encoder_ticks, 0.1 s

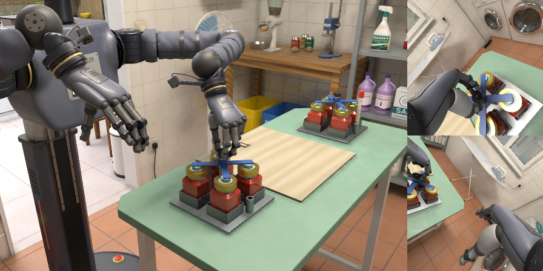R joints 78 59 -49 120 -103 90 -145, 490 -225 287, 1 0 -100, 94 34 0, 96, tips 15 -12 123, 21 106 124, 4 106 125, -13 107 122, -28 104 102. L joints 90 41 -90 115 60 -68 55, 527 82 154, 0 1 -100, -91 40 1, 22, tips 17 -27 124, 24 -64 125, 6 -64 125, -10 -40 59, -21 -40 53. Torso joints 690. Base. Camera 990 -634 557, -54 74 -39, 81 59 -1
2933,2720,1495,3415,875,3075,402,96,15,-12,123,21,106,124,4,106,125,-13,107,122,-28,104,102,3069,2518,1028,3353,2734,1279,2679,22,17,-27,124,24,-64,125,6,-64,125,-10,-40,59,-21,-40,53,690,0,0,2048

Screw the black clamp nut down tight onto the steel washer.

2932,2720,1495,3415,874,3074,401,96,15,-12,123,21,106,124,4,106,125,-13,107,122,-28,104,102,3072,2554,1020,3302,2899,1419,2335,7,16,-42,120,22,-57,123,6,-57,122,-10,-41,57,-21,-41,52,690,0,0,2048
